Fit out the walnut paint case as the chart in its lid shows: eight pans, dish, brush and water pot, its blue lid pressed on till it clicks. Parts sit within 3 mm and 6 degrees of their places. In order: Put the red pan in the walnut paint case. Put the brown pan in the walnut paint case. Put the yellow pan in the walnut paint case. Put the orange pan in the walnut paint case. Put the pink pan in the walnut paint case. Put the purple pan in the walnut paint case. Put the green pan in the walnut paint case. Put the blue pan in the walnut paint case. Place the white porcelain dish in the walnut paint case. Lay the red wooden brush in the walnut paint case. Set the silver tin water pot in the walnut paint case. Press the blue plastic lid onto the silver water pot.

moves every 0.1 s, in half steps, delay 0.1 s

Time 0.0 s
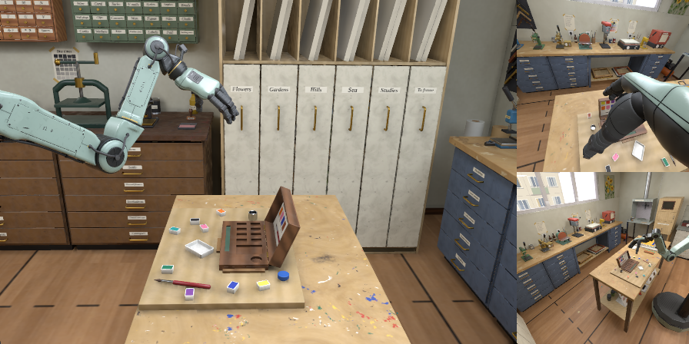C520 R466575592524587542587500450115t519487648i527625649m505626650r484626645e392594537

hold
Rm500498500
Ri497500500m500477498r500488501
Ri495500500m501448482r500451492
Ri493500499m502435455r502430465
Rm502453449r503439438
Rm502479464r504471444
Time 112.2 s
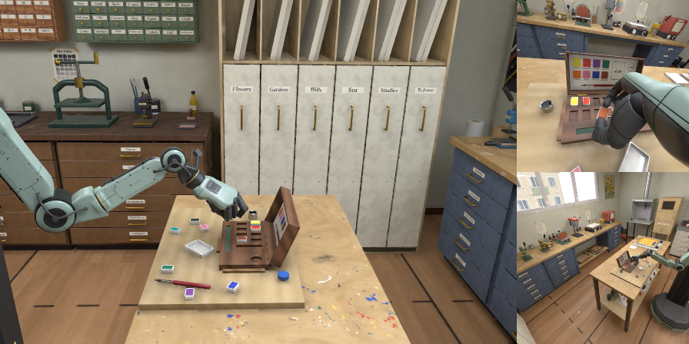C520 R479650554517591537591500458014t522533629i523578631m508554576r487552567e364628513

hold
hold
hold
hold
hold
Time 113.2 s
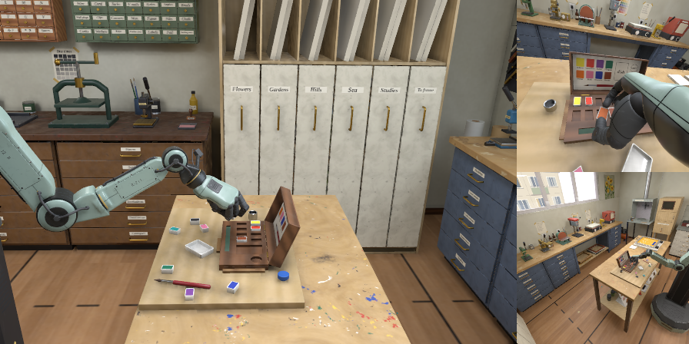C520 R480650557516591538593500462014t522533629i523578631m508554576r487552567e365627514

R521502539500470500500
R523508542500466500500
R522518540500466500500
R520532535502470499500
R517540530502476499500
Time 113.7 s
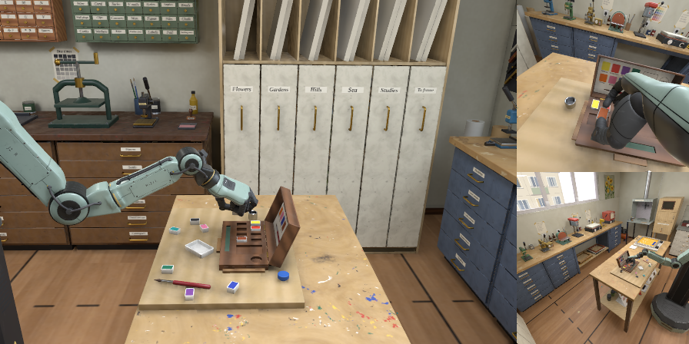C520 R485653567504592540600500490014t522533629i523578631m508554576r487552567e374623516

R510542520500484500500
R505536511502492499500
R502524504
R498512501
hold
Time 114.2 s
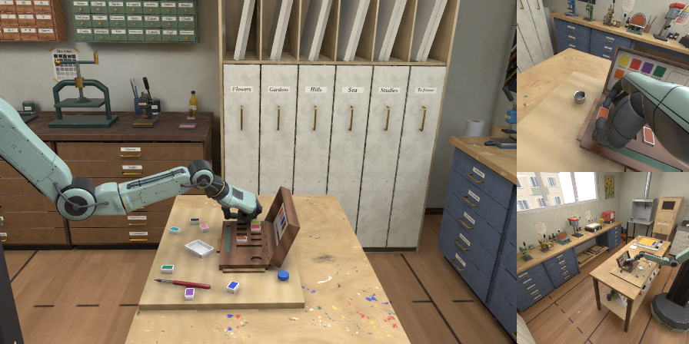C520 R488662572498591541600500504014t522533629i523578631m508554576r487552567e378620516

hold
hold
R501502497501502497500
R503506496
R501506497502502499500
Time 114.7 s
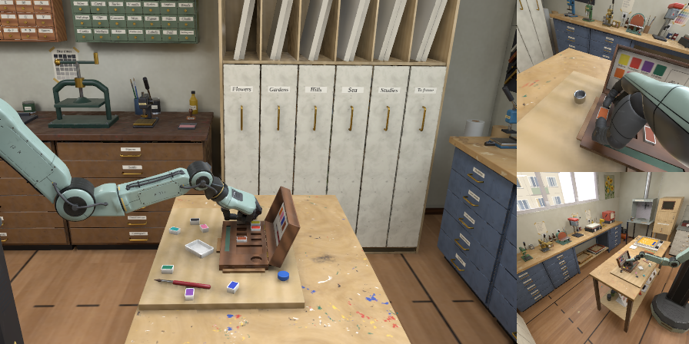C520 R488663572500591541600499503014t522533629i523578631m508554576r487552567e377621516

R500506500
R500508500
R500508500
R500508500
R500508500
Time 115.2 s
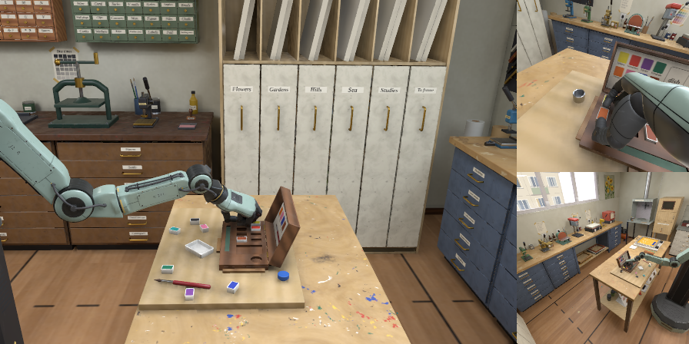C520 R488665572500591542600498502014t522533629i523578631m508554576r487552567e377621516

R500504500
hold
hold
Rt500502499i501497499
Rt500499500i500499500
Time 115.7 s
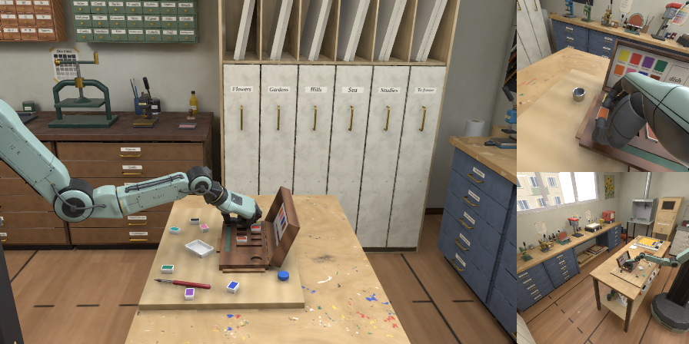C520 R488666572500591542600499502014t522533629i523578631m508554576r487552567e376621516

R500502500i500501500
Rt500499500
Rt500499500i500502500
R500500500t500498500i499503500
Rt500499500i499503500
Ri499503500
R499498503i500503501
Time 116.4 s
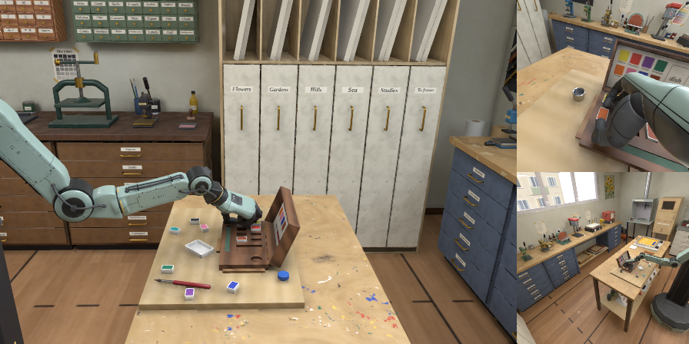C520 R488666572500591542600498502018t522530629i523580630m508554576r487552567e376621516

R497494504
R495484503500498500500
R487472497503494501500m500499505r500498504
R474468493505488502500i500499500m500499507r500497507
R458474487507480501500i500499499m500500507r500497509
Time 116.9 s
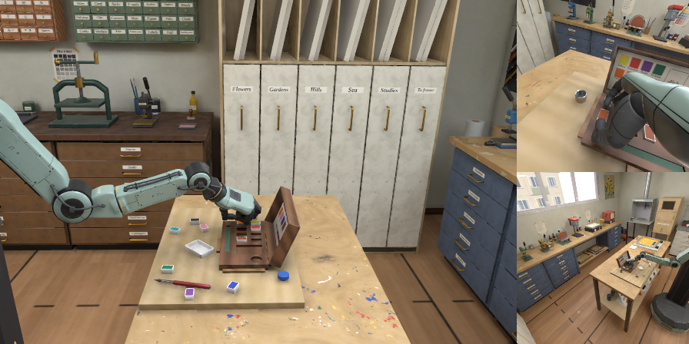C520 R486662572499590543600499505018t522530629i523582631m508553578r487551569e376622515

R446484485505474502500t500501499m500499510r500498509
R439494481501472502500t500503499i500497499m500499506r500500505
R436502483494470501500t500501500i500499500m500499505r500500503
R436508483488468499500
R443516484485470496500t500502499i500498499m500500499r500500499
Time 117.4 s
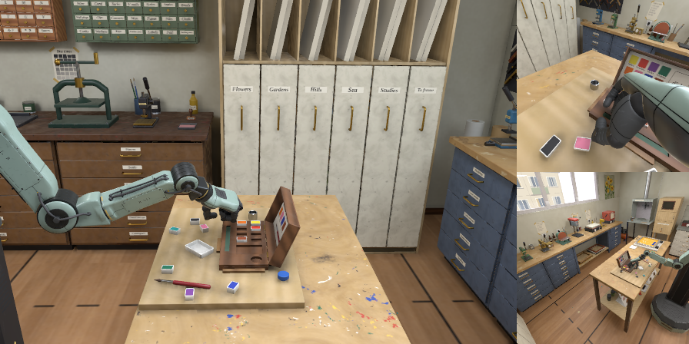C520 R470659567488591540595499530015t522532629i523580630m508552589r487548579e368626510

R451522486484476495500t500502500i500499500m500501501r500500501
R465520493487484497500t500501499i500498499m500501500r500501500
R480516496493490499500t500500501i500500501m500500501r500500501
R493508499
R499504498498498501500
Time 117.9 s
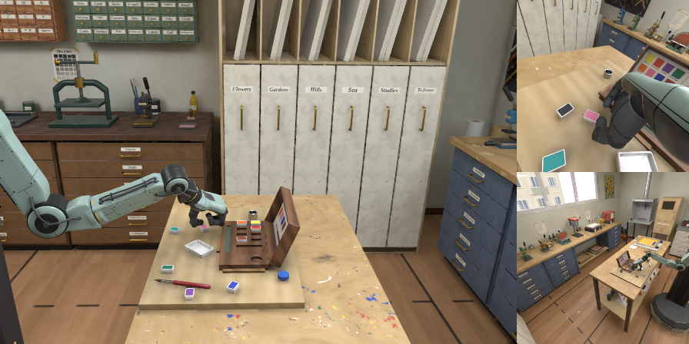C520 R460664565486595528589499545013t522533629i523579630m508553589r487549579e362629508

hold
hold
hold
R492508511
R487518520
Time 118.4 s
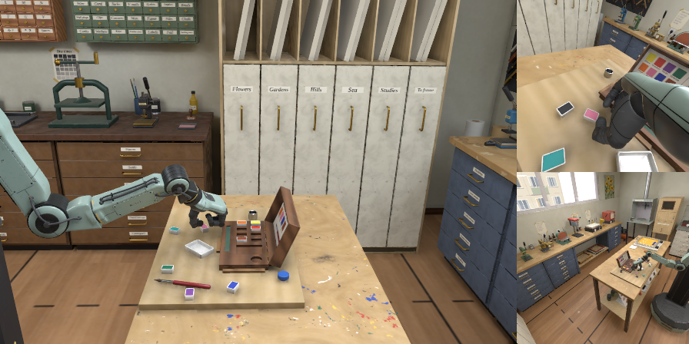C520 R460664565486595527589500546013t522533629i523579631m508552589r487549580e362629508

R486522522
R487518520t500502500i500498500
R492514511t500505500i501495500
hold
R500502500i501495500
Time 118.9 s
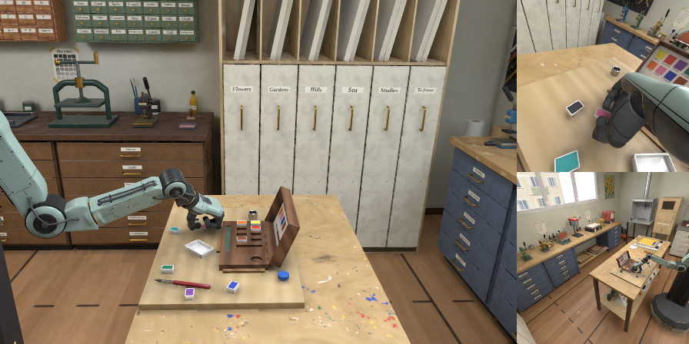C520 R457669569486595527589500546009t522536629i524576631m508552589r487549580e360630509

Ri500497500
Rt500499500i500499500
Rt500499499i500498499r500500499
Rt500501498i500496498m500500497r500500497
Rt501504498i501494498m500500496r500500496
hold
R500494500m500500496r500500497
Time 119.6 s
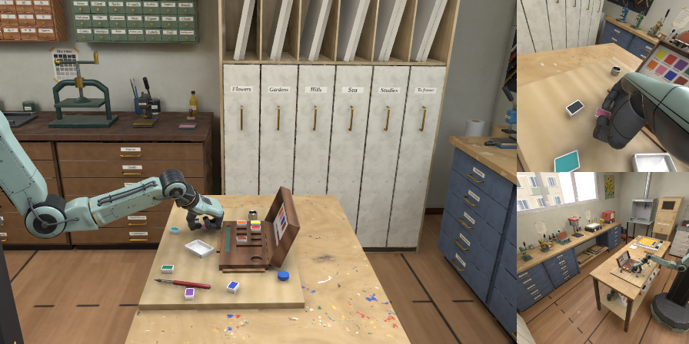C520 R457669569486595527589500546007t522537629i524572630m508552587r487549577e359630509

R501488497t500506498m500500496r500500497
R503476496500504500500m500500496r500500497
R504464498500510500500m500500496r500501497
R508462498500518500500t501505498m500500496r500501497
R513466498500526500500
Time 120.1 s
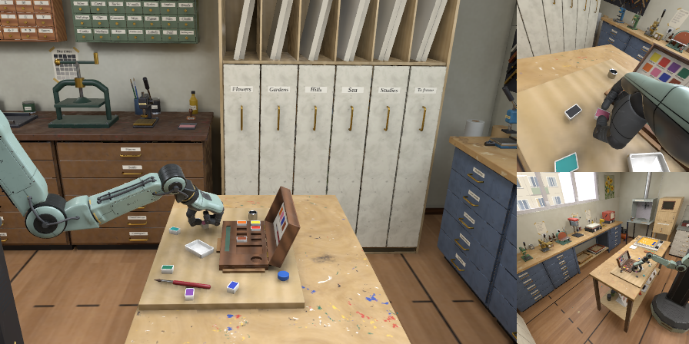C520 R458664569487595528591500542006t522537629i524572631m508552581r487549572e360630510

R516478496500532500500m500501497r500501497
R518492496500536500500
R518498496499536498500m500501498r500501498
R516498496499536498500r500501499
R516500496500538500500
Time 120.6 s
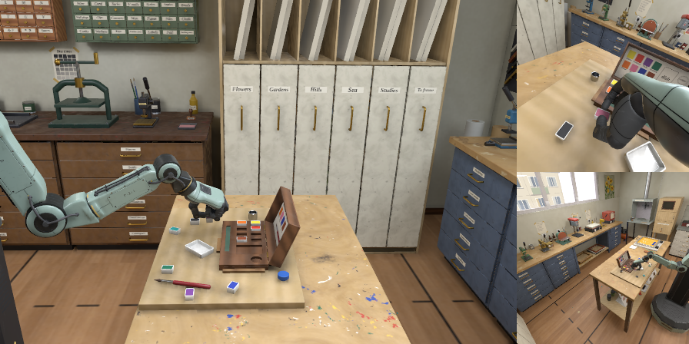C520 R462659568496595531599500513007t522537629i524572631m508553577r487550568e358630511

R519502497498538501500
R519500497497536499500
R519498497499536498500
R516500496500536500500
R516500496500536500500
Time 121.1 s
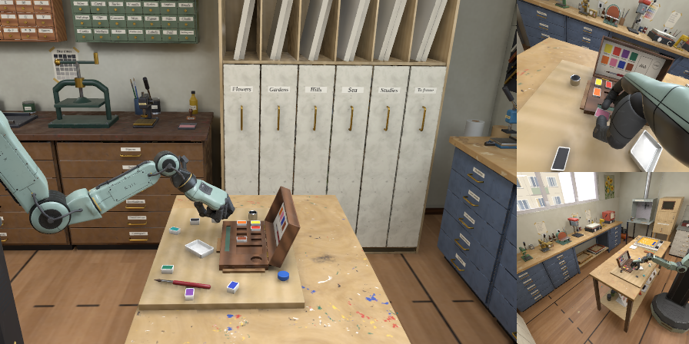C520 R468659567507595530597500477007t522537629i524572631m508554576r487551568e359629515

R519500497500536500500
R519500497498536501500
R517500498497536499500
R518500496499538498500
R518500496500538500500
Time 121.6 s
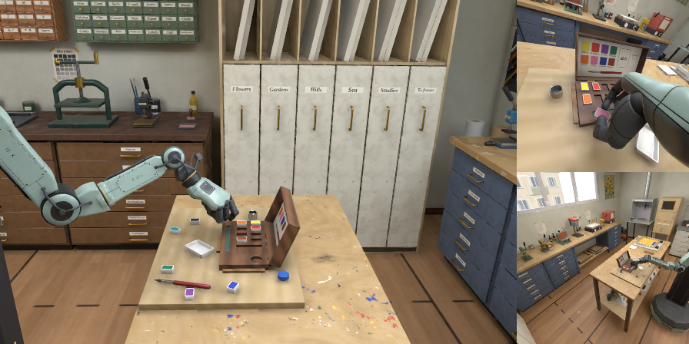C520 R473659565517595526583500445007t522537629i524572631m508554576r487551568e364626521

R517498498498536501500
R519498497498536501500
R519500497500536500500
R519500497500536500500
R517500498498536501500
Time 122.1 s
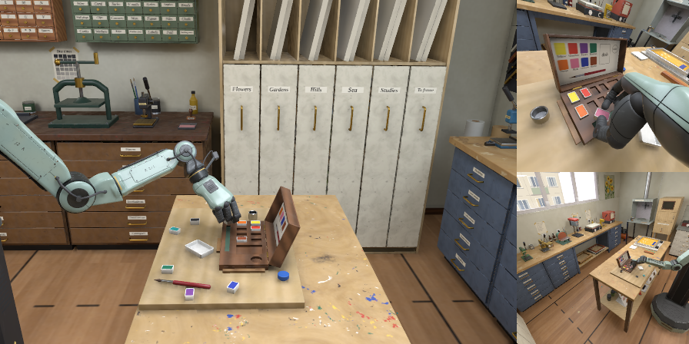C520 R479659564525595519559500419007t522537629i524572631m508554576r487551568e372620529

R519498497498536501500
R519498497500536500500
R519500497500538500500
R520500499500536500500
R517502498500532500500
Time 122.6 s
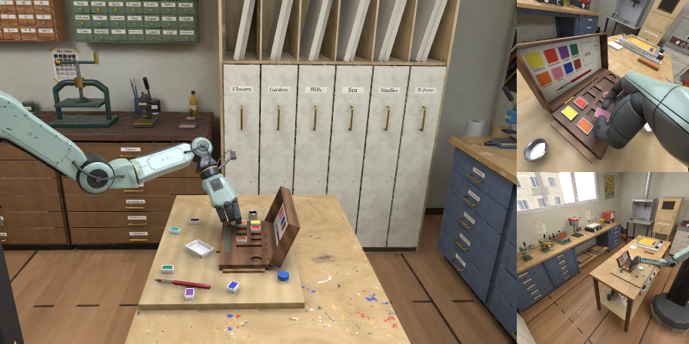C520 R484659563530595508526500403007t522537629i524572631m508554576r487551568e384608538

R514504497500528500500
R510510497500518500500
R504514500501510502500
R500512500
R500504500
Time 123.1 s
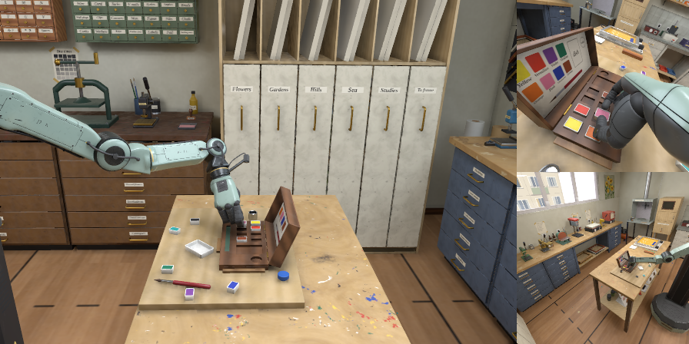C520 R488662562531595502504500400007t522537629i524572631m508554576r487551568e394594545

R500502500500500500500
R500500500
hold
hold
R500502500501500497500
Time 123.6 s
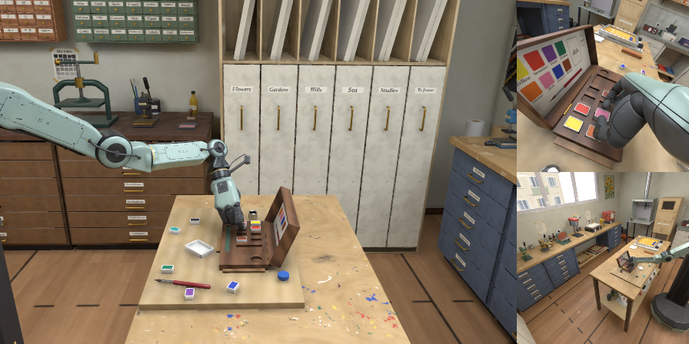C520 R488663562531595501504500400007t522537629i524572631m508554576r487551568e395593545

R500506500499502494500
R500508500
R501506502501500497500
R500506500
R498508501
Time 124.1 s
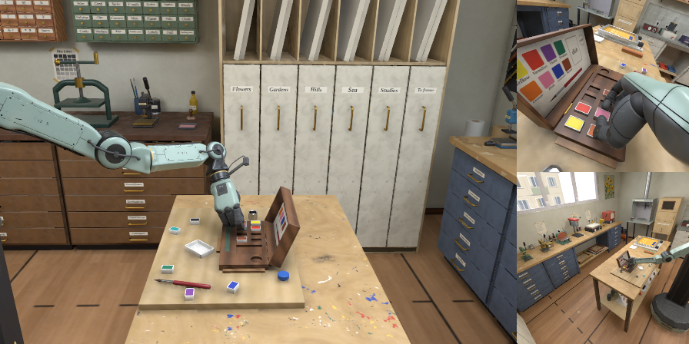C520 R488664562534594501503501400007t522537629i524572631m508554576r487551568e394594545

R498508501
R500506500
hold
hold
hold
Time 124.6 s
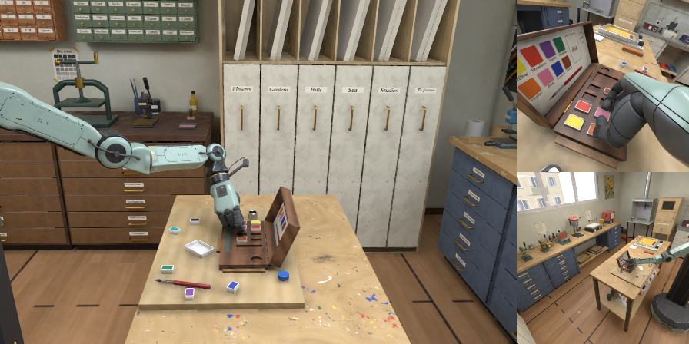C520 R488666562534594502503501400007t523537629i524572631m508554576r487551568e394593545

Rt500502499i500498499
R500502500t499500500i500499500
Rt500499500i500501500
hold
Rt500498500i500502500
Rt500497500i500502500
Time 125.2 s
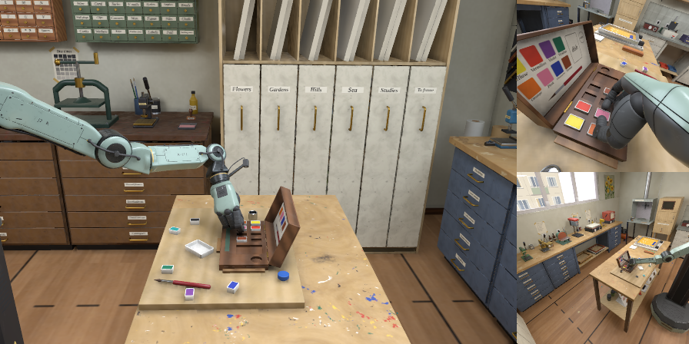C520 R488666562534594502503501400008t523536629i524573631m508554576r487551568e394593545

Rt500496501i500503500
Rt500496501
R500498500t500496501
R500492500
R497482495499500498500
R494470487499500494500t500501500i500501500m500499504r500499504
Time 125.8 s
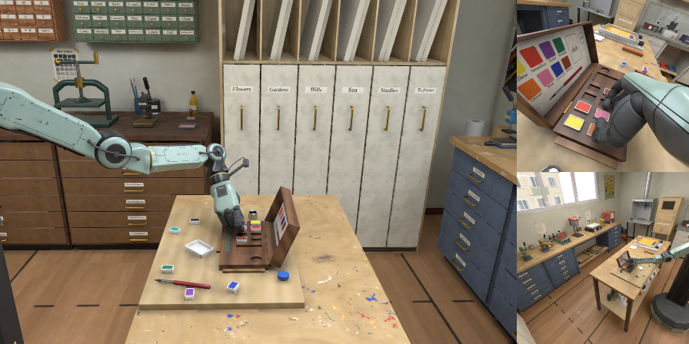C520 R488665562534594502503501400014t523531629i524576631m508554576r487551568e394594545

R488468477500500491500t500504500i499501500m500500507r500498507
R485472465501500488500m500500507r500497508
R482478460500500487500m500500507r500499506
R481480458500500487500m500500506r500499505
R479486448501500484500t500497499i500504499m500499505r500500503
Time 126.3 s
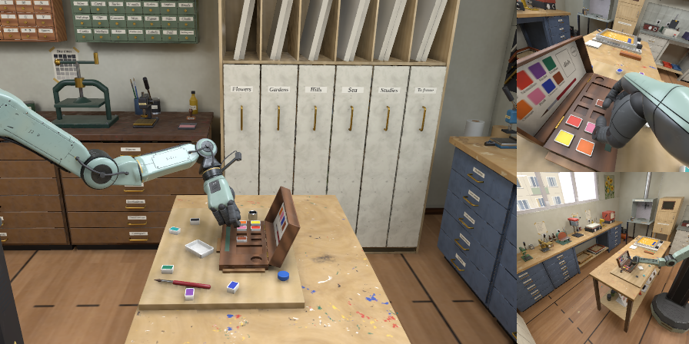C520 R485657555542591502503501400011t523535629i523577631m508553584r487548576e384608537

R471492432500500482500t499493500i499507499r500500502
R465496421499500480500m500500502
R461498412499500480500t500497500
R460500406500500482500t500499500
R458502402499500485500
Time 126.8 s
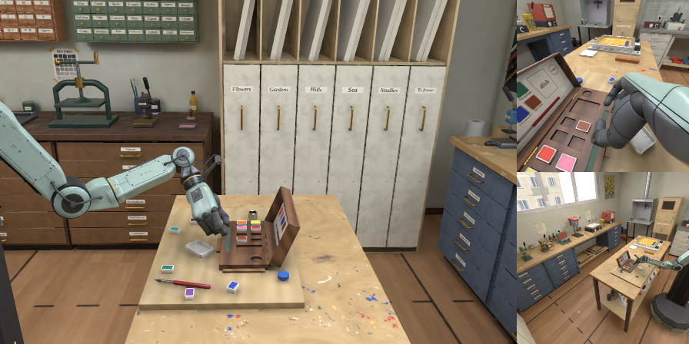C520 R477655536556583503504501400020t522529629i523584630m508553589r487548579e367624523

R458502402500500487500
R458502402500498491500
R458500402
R458502402
R459506404498500501500
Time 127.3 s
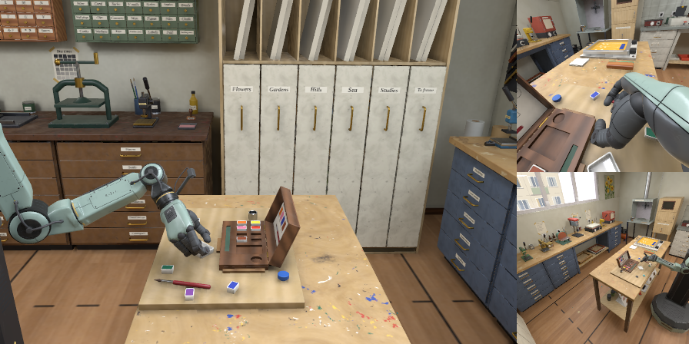C520 R466654509564577505506501400021t522529629i523584630m508553590r487549579e347634507

R460516406496500506500
R459528409498500510500
R466534423498500510500
R474532439497500508500
R484524463498502505500
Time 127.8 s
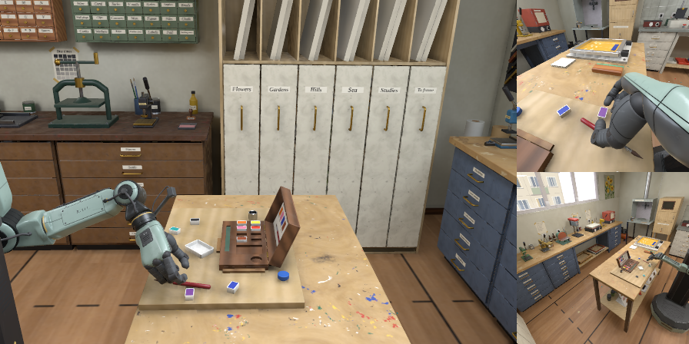C520 R455660484559581505507501400021t522528629i523584630m508553590r487549579e333636499

R492514484499502503500
hold
R500500500498500501500
hold
hold
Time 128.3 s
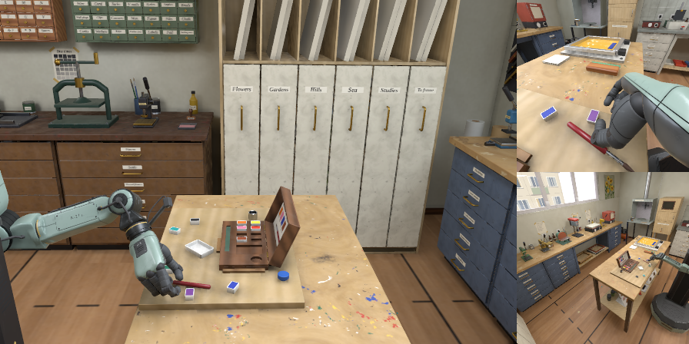C520 R452664479556583504507500400021t522528629i523584630m508553590r487549579e330636499

R513510500
R528518502501500502500
R532522502
R527520500t500502500i500499500
R513514500t500505500i500495501
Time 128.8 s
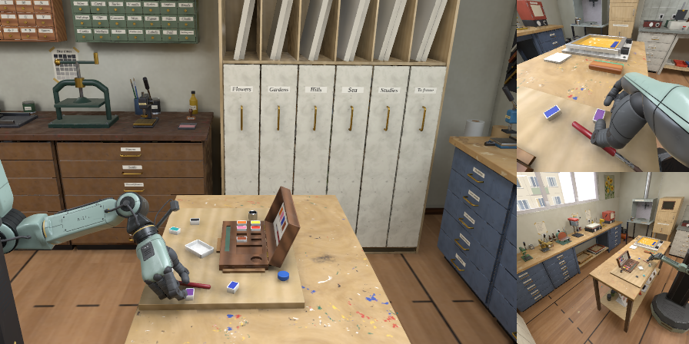C520 R457667479556583504507500400021t522528629i523584630m508553590r487549579e335636499

R503504501
Ri501495500
R500500500t500502500
hold
Rt500499499i500498499m500500499
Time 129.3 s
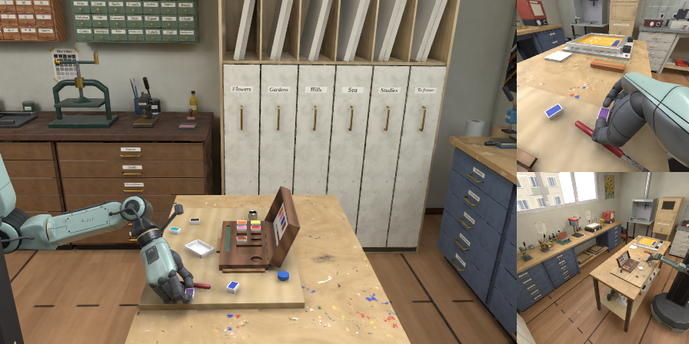C520 R459669479556583504507500400014t522533629i523579631m508553590r487549579e336636499

Rt500501498i500495498m500500496r500500497
Rt501502498r500500496
Rt501505498i501495498m500500496
R500496500m500500496r500500497
R502488499i501494498m500500496r500500497
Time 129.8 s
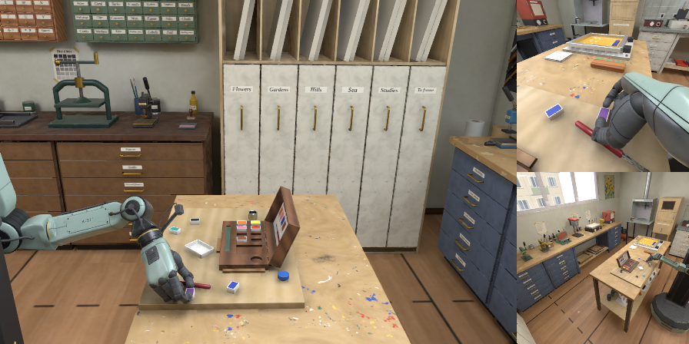C520 R459669479556583504507500400014t523533629i523578631m508553585r487549576e337636499

R504474504500496500500m500500496r500500497
R509460513500492500500m500500496r500501497
R516452528500484500500m500500496r500501497
R523454542500474500500
R530466552500468500500m500501497r500501497
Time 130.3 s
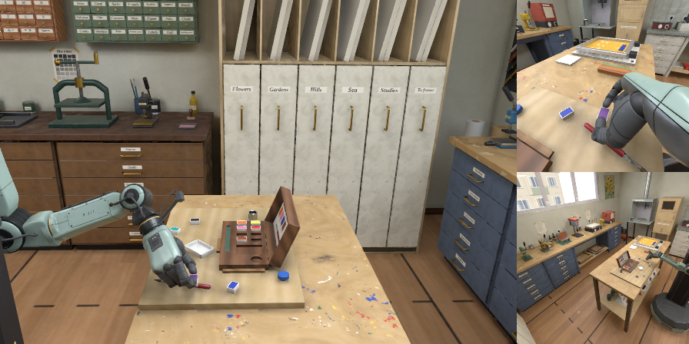C520 R462660484555583509517500401013t523533629i523578631m508553578r487550571e338636500

R533478557500466500500
R534490559500464500500
R534498559500464500500r500502498
R534500559502464499500
R534500559502462499500
